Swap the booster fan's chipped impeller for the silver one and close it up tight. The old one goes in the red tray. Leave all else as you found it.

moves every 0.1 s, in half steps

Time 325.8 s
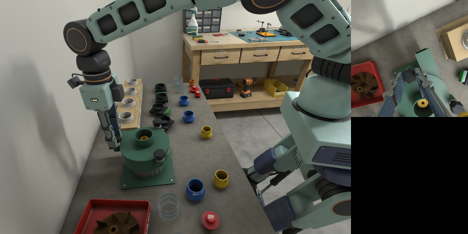C535 R452587356500600501503500600028e535492340

hold
hold
R499500497500492500500
R501500498500454500500
R500500500500414500500
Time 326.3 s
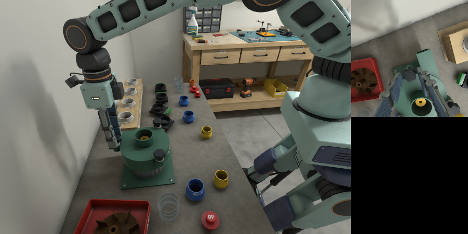C535 R453586356500600500488500599040e535492341

R499500502500398500500
R500500500499394502500
R501502498499390502500
R500500500499392502500
R500500500500392500500
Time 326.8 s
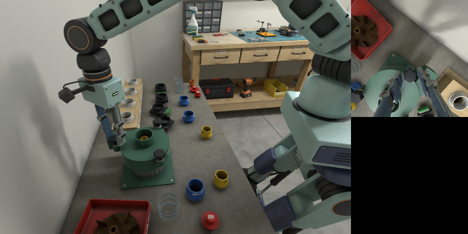C535 R453587356500600500415500552040e535488348

R500500500500392500500
R500500500500392500500
R500500500499394502500
R500502500497392501500
R500502500500392500500
